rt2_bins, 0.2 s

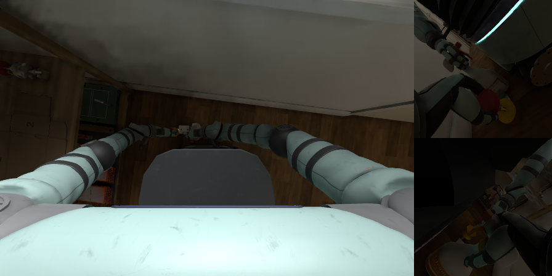R 292 71 213, 1 13 -99, -2 99 13, 64, tips 13 0 104, 18 77 105, 3 76 105. L 305 207 159, 7 -12 -99, -2 99 -12, 44, tips 13 -11 105, 17 -68 105, 4 -67 105. Base. Head 0 62. Camera 284 1 1036, -1 0 -100, 0 -100 0

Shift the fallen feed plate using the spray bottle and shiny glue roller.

0 128 128 128 128 128 128 65 128 128 128 128 127 128 128 128 128 128 128 128 128 128 128 162 128 128 128 128 128 128 128 128 128 128 128 128 128 128
